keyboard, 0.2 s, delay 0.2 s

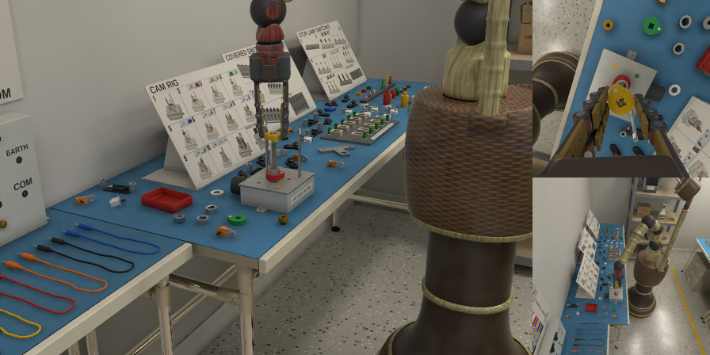R 6 425 1450, 2 100 1, -100 2 7, 38. Base. Camera 615, -1 35 93, 100 2 0

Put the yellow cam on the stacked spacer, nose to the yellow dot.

> f29 x9
